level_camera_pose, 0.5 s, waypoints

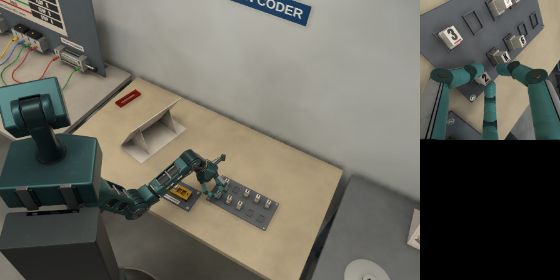R 127 1293 827, 54 78 -31, -9 -31 -95, 23, tips 0 -19 152, 17 10 152, -18 10 152. Base. Camera 1343, 5 76 65, 100 -7 0
R532823457554578469491469405023t500500500i500500500m500500500 B500500500

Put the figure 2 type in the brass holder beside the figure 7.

R532824457554578469491469405002t500504498i493496497m507496497
